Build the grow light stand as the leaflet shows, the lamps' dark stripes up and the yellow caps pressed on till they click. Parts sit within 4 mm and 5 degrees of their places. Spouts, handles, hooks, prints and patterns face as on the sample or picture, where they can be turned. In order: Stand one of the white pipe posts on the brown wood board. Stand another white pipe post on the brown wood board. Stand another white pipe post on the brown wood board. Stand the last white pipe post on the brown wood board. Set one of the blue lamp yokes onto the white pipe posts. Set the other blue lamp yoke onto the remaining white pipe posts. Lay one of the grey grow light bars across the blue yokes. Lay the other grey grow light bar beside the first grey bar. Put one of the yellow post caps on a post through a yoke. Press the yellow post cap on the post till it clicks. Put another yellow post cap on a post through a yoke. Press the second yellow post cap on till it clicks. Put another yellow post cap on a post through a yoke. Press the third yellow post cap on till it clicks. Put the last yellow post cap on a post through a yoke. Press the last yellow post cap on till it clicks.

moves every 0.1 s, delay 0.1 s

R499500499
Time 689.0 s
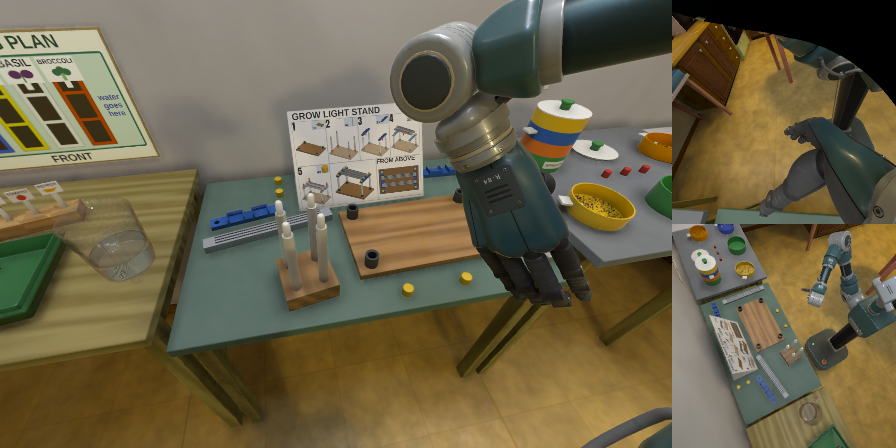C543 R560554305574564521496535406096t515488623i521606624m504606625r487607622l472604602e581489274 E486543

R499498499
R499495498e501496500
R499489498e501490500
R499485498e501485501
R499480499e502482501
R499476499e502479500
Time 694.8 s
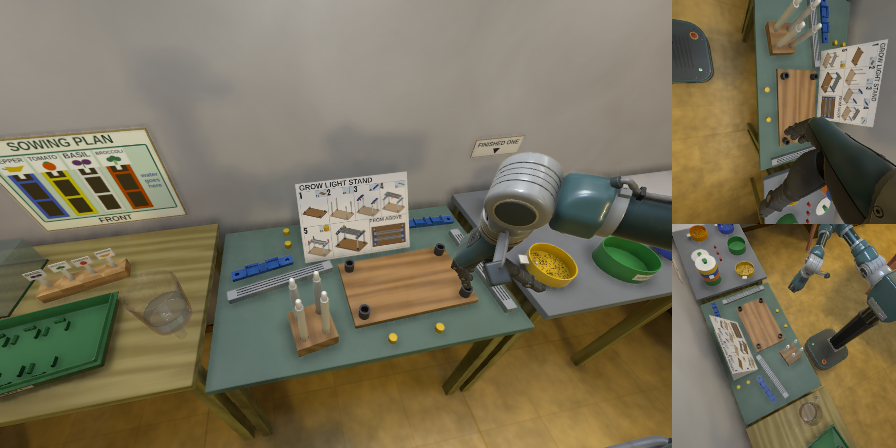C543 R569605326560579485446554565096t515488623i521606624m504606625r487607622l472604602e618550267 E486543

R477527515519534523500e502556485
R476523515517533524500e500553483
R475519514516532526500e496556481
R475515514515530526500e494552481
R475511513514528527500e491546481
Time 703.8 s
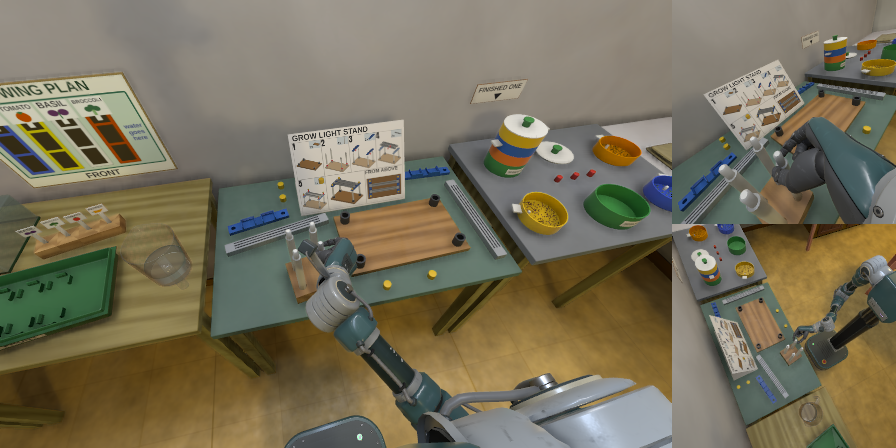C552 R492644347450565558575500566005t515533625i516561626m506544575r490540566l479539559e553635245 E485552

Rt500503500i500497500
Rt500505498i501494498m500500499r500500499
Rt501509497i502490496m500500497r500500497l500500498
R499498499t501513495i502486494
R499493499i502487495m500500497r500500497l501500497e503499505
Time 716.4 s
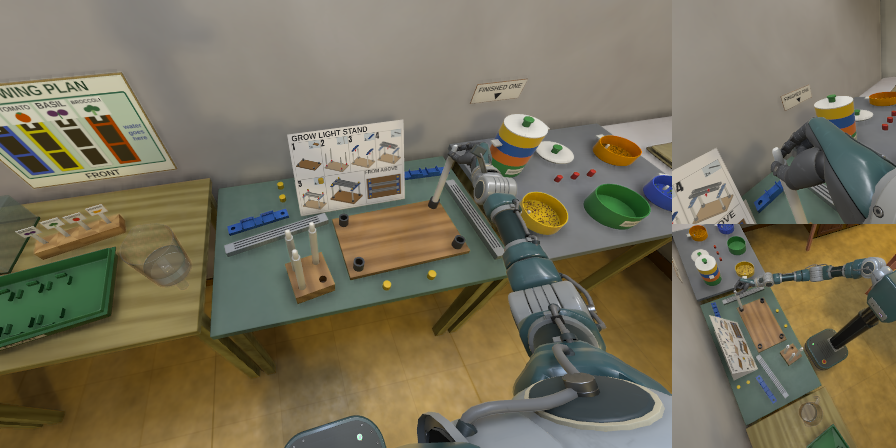C552 R589632423456549575573472562001t520537624i516560626m507545562r490543556l478542551e582608290 E485552

R499509497
hold
hold
hold
hold
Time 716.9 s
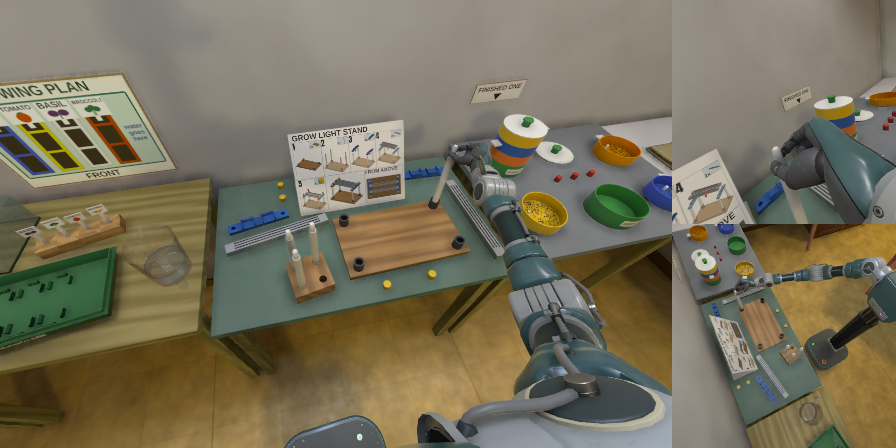C552 R590633424456549575573471562000t521537624i517560626m507545562r490543556l478542551e583608291 E485552

R498505497500500499500
R498503497502500499500
R498503497503500499500
R499505497503500499500
R499507497
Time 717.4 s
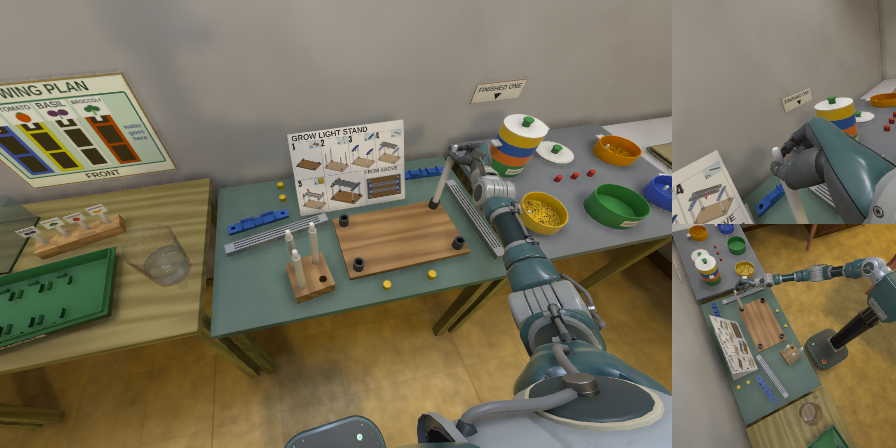C552 R589633423456547577573469561001t521537624i516560626m507545562r490543556l478542551e582608290 E485552

R499509497
R498509497
R498509497
hold
hold
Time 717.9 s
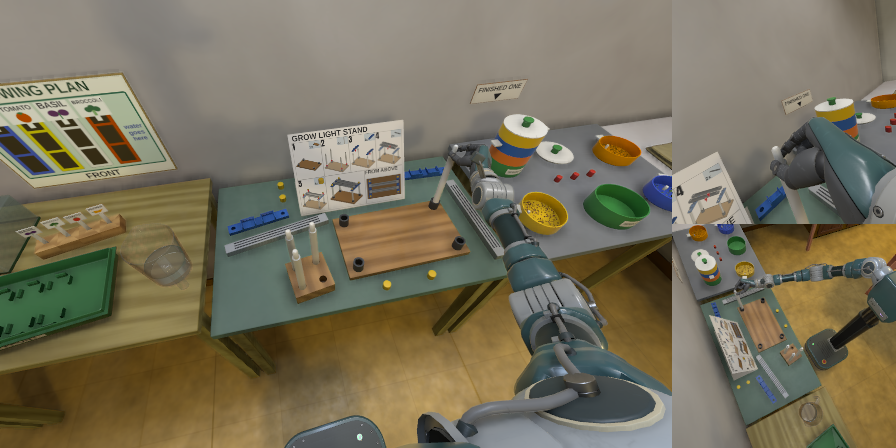C552 R590633424456545578573468560000t522538624i516561627m507545562r490543556l478542551e583608291 E485552

hold
R498507497497500500500
R498506497496500500500
R497505496494499501500
R497503496493499501500
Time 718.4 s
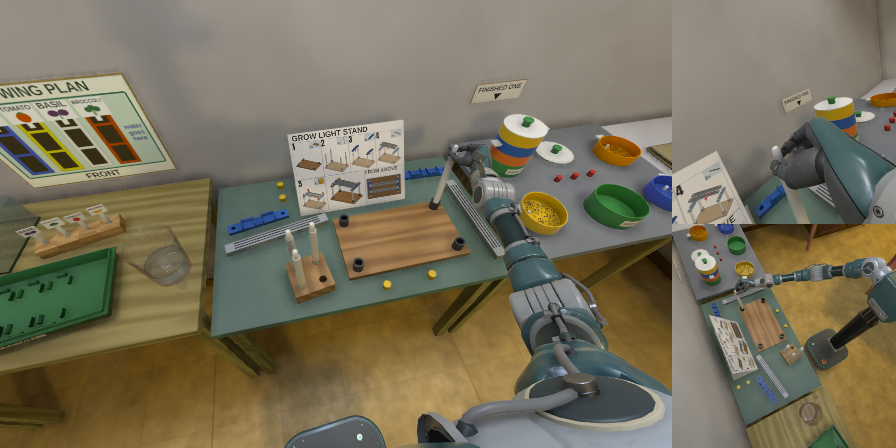C552 R590633423456547576573470561000t522538624i517561627m507545562r490543556l478542551e583607290 E485552

R498502495492500501500
R498502495491500502500
R497501496491500502500
R497500496491500502500
R497499496492500502500
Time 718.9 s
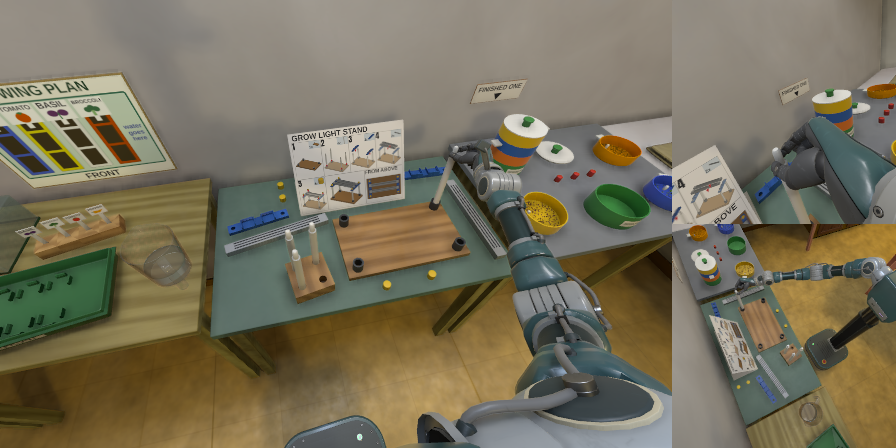C552 R589632422453555570574481564001t519537624i517560626m507545562r490543556l478542551e583607290 E485552

R498499496492500502500
R498499496492500502500i502483493
R498497496492500502500
R499497496492500502500
R499497497493499502500
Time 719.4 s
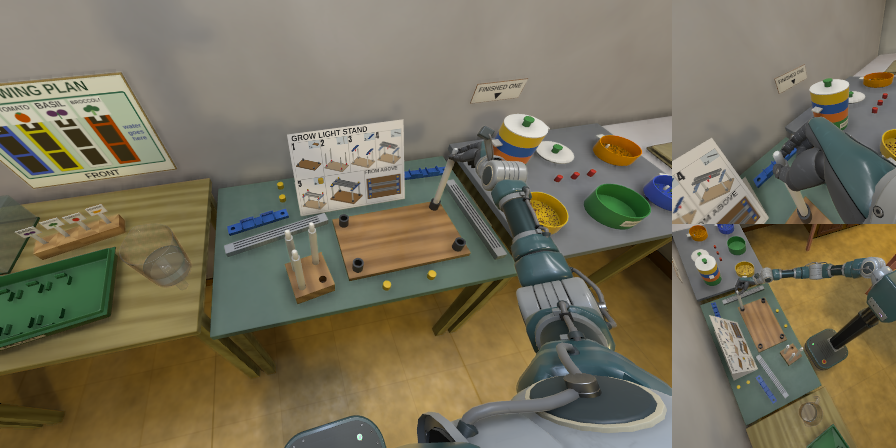C552 R589632420451562561575494566002t514535624i516558625m507545562r490543556l478542551e585605291 E485552

R499498497495499502500
R499498497497500501500
Rt498512496i502486495
hold
hold
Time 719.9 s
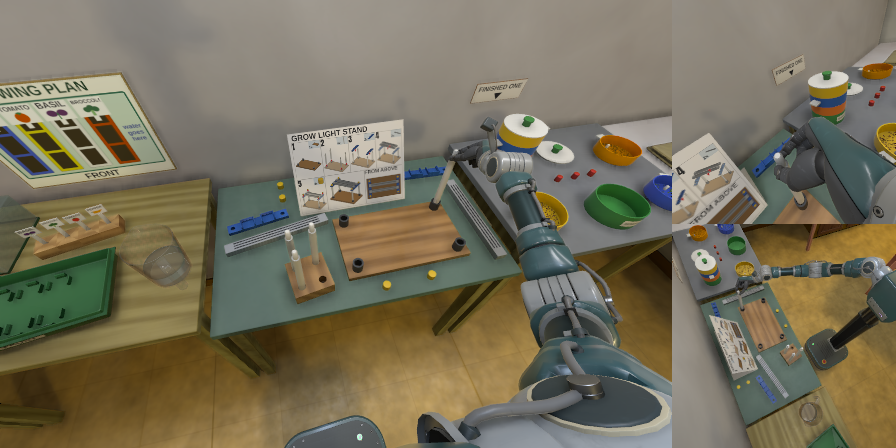C552 R588632419449565557575501566002t513535624i516558625m507545562r490543556l478542551e585603292 E485552

R499505498t500512496
R499511498
R499517497
R499523497
R499523498499500500500
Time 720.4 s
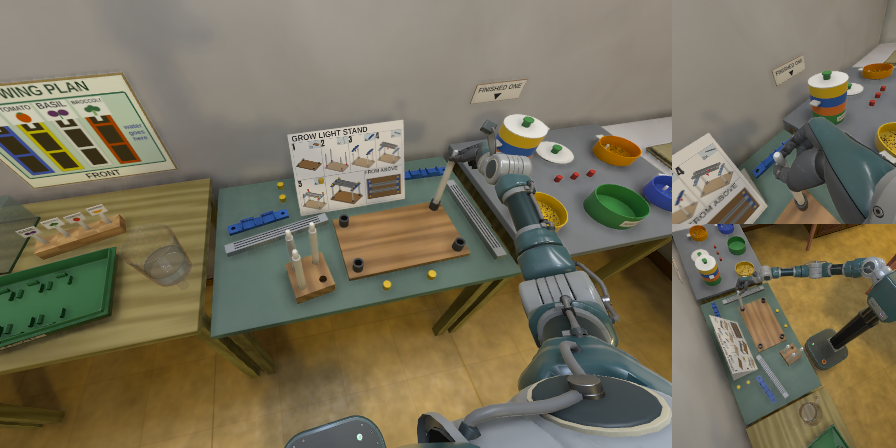C552 R589635420449564557575500566002t514535624i516558625m507545562r490543556l478542551e584604293 E485552

R499521498
R499520497499500500500
R499518497
R499518496
Rt501513496i502487495
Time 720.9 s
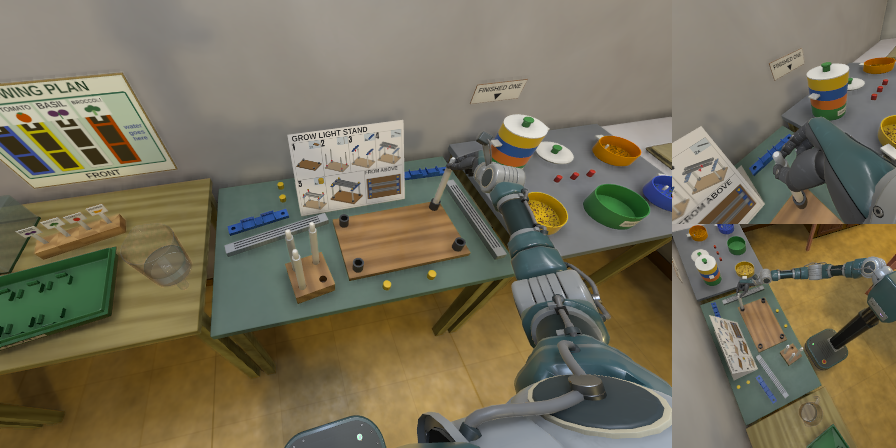C551 R590640421448563558575500566002t516535624i516558625m507545562r490543556l478542551e583605295 E485552

hold
hold
R497507497
R496499497t500510497i501490497
R497498497t500503499i500497499
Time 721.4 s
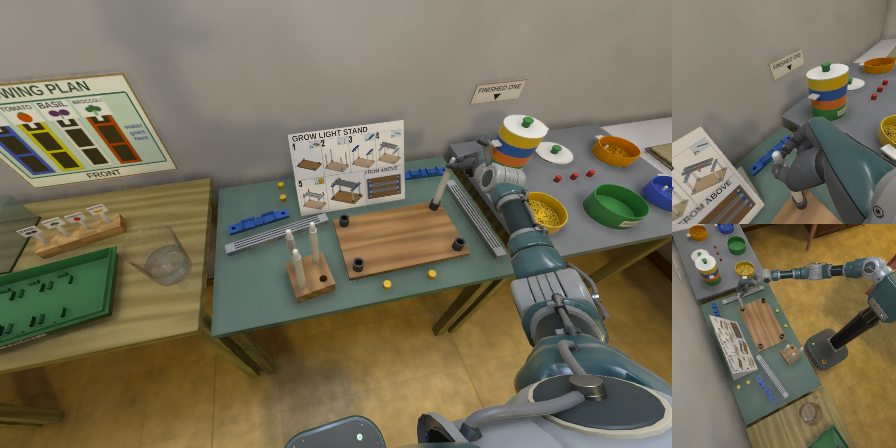C551 R590640420448563558575500567002t516535624i517558625m507545562r490543556l478542551e583605294 E485552

R498498497499500500500t501499500i501500500
R498498497t501498500i500501500
Rt501498500i500501500
R498497498t501498500i500502500
R499496497t500495500i499506499m500500502r500499501l500499501
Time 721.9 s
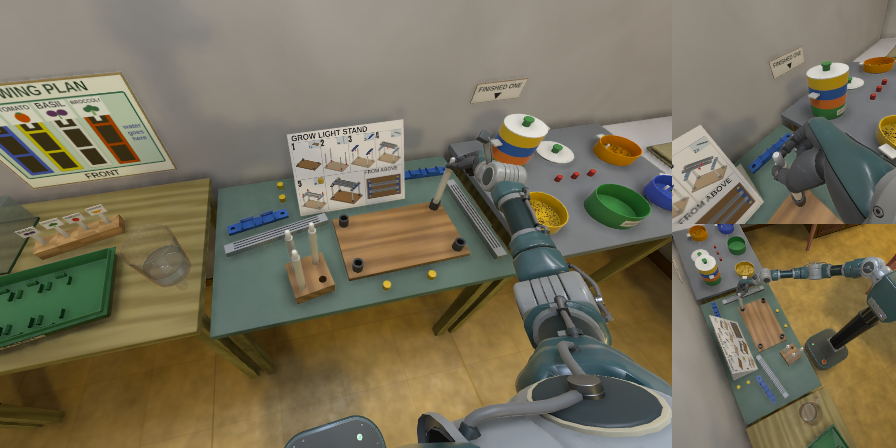C552 R589640419448564557575501567006t517532624i517560626m507545562r490543556l478542551e583605292 E485552

R504490492t499495500i499507499r500500503
R507485485t499499500i499503500m500499507r500499504l500499504
R504482475t499497500i499503500m500500506l501498506e522499477
R496483466500499500500t499498500m500499504r500497504
R485484458500498501500m500500502r500498504l501500503
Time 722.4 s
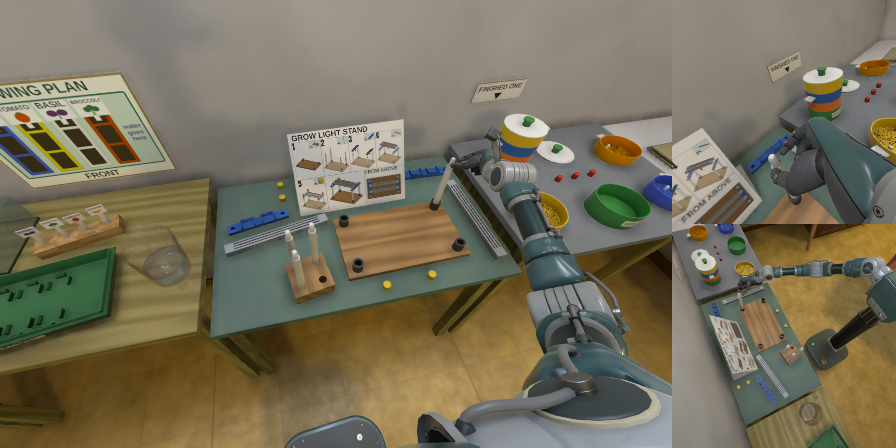C552 R591634412449564557575501566013t516527624i515566625m507544569r490542560l478540556e591605282 E485552

R477486453500497501500m500500502l500500502
R470488451500496500500r500500502
R466491453500494500500m499500502r500500502
R461495458500493500500m499500502r500500502l501500501
R457498462500492500500m500500502
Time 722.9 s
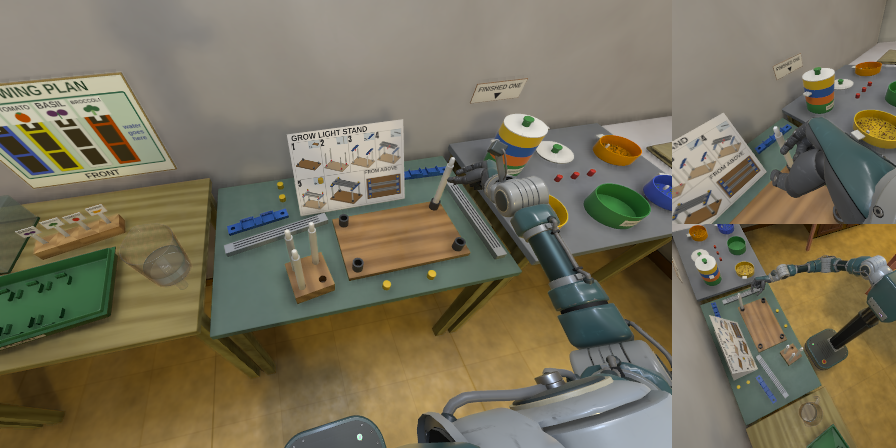C552 R578628390445564554570501571015t515526624i515568625m506544571r490540565l478540559e597609262 E485552

R453500467500491500500m500500502
R451502470500491500500e497506484
R449504473500491501500
R449505474500491500500m500500501
R448505475500491500500l500499500
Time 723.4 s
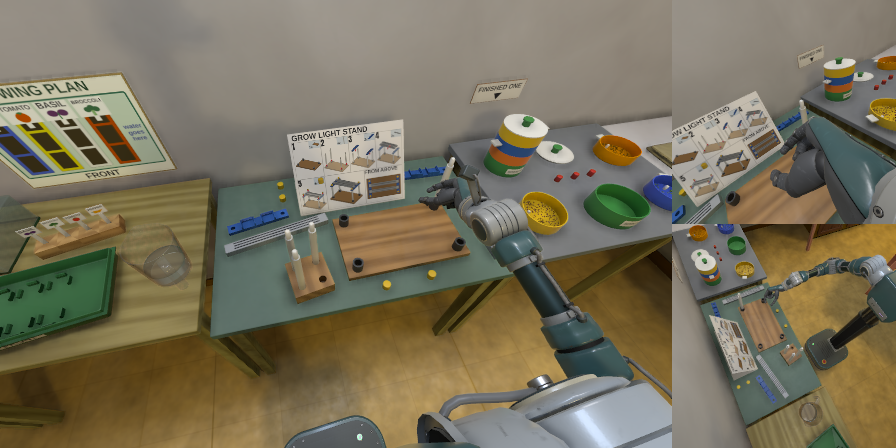C552 R553629374438564545559501580015t515526624i515568625m506544573r490540566l479540559e594615254 E485552

R448504476500492500500
R448505476500492500500e487511495
R448505476500492500500
R449505476500492500500
R449504475500493500500
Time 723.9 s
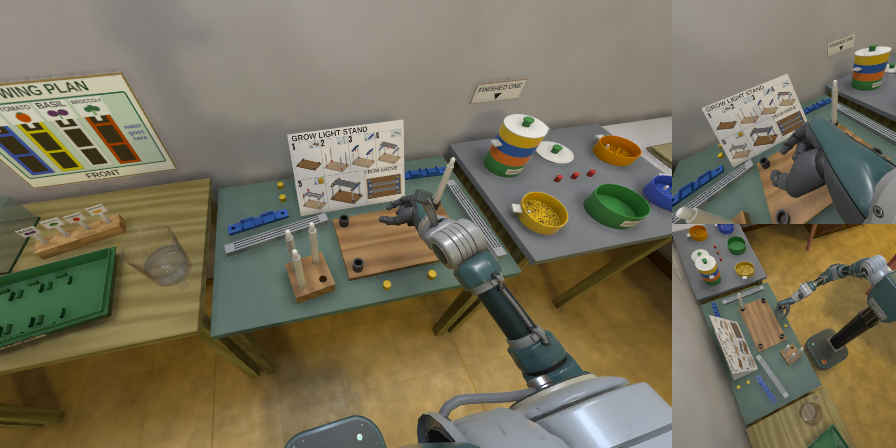C552 R527632362433565536547500588015t515526624i515568625m506544574r490540566l479539559e585622251 E485552

R449504474500493500500
R449504474500494500500e477514495
R449504473500494500500e476513494
R450504473500494500500e474513493
R452504473500495500500e473512491
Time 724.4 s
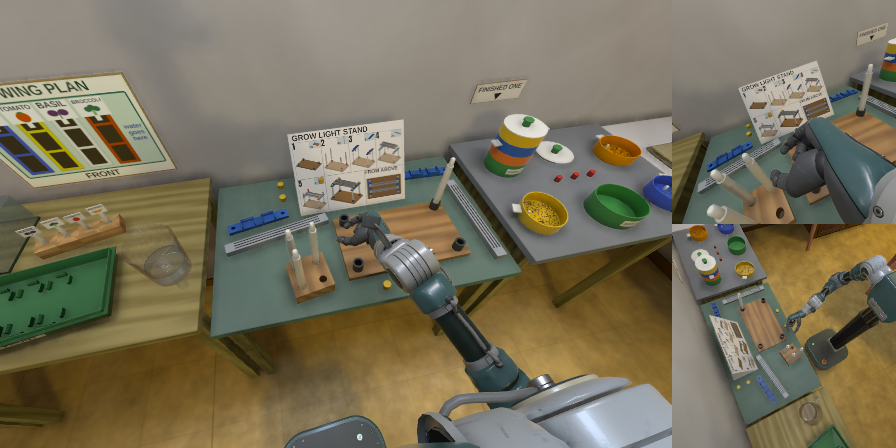C552 R500635349430565528537500593015t515526624i515568625m506544574r490540566l479539559e571630248 E485552

R456504475500496500500
R465504481500497500500
R476505487500497500500
R488504493
hold
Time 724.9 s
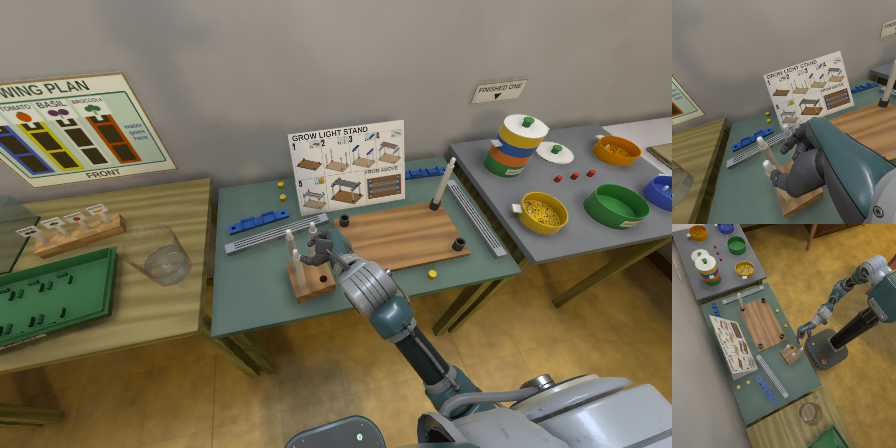C552 R483637340428565523531500595015t515526624i515568625m506544574r490540566l479539559e562634245 E485552

hold
hold
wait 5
R500500499
R500501500
hold
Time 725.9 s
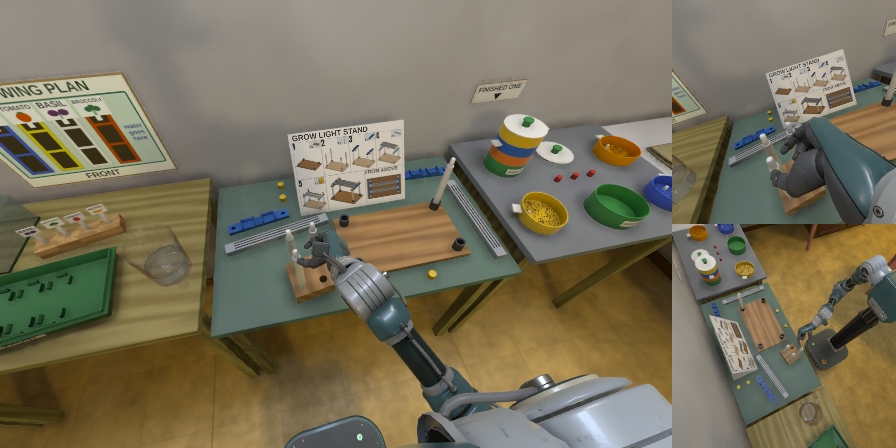C552 R483638340428565523531500595015t515526624i515568625m506544574r490540566l479539559e562633245 E485552

R499500499
hold
R498500499t500502500i500499500
R496504500t500503500
R493509501t500507499i501494499m500500498r500501498l500501499
R490511502t499500500i500501500m500500501r500501500l500501500
